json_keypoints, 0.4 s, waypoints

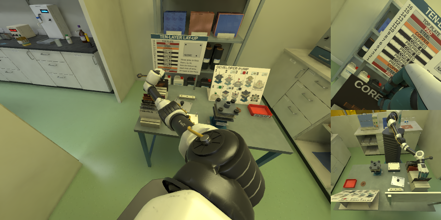R 596 -679 208, 23 -42 -88, 42 -77 47, 0, tips 15 39 125, 21 53 126, 4 54 125, -13 55 122, -28 52 110. Base. Head -52 46. Camera 43 -69 706, 43 -54 -72, -78 -62 0
{"arm": {"points": [569.0, -628.6, 313.9, 591.8, -670.9, 203.5, 600.3, -686.3, 213.0], "thumb": [15.1, 39.4, 124.7], "index": [20.9, 52.5, 125.6], "middle": [3.8, 53.7, 124.9], "ring": [-12.8, 54.8, 121.8], "little": [-28.1, 51.6, 109.8]}, "base": [0.0, 0.0, 0.000], "head": [-0.902, 0.799]}

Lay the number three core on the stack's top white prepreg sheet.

{"arm": {"points": [572.4, -635.8, 330.5, 592.8, -672.3, 217.6, 601.5, -688.2, 226.0], "thumb": [20.1, 77.4, 102.7], "index": [18.9, 32.5, 115.6], "middle": [4.8, 44.7, 119.9], "ring": [-11.6, 47.8, 119.1], "little": [-27.8, 50.5, 109.7]}}
